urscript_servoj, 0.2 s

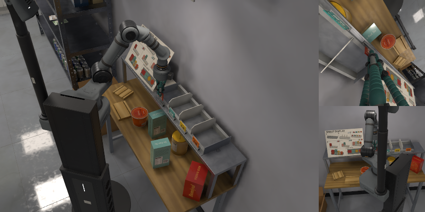R joints 10 53 27 111 -13 49 62, 372 -329 333, 0 1 -100, -67 74 1, 7. Torso joints 940. Base. Camera -974 -605 1512, 72 15 -68, 24 -97 4
servoj([0.1671, 0.9265, 0.4640, 1.9446, -0.2205, 0.8625, 1.0777])
rq_move(241)
set_torso([0.940])
set_base([0.000, 0.000, 0.0000])

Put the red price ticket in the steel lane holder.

servoj([0.1697, 0.9367, 0.4777, 1.9479, -0.2173, 0.8322, 1.0772])
rq_move(255)
set_base([0.000, 0.000, 0.0005])
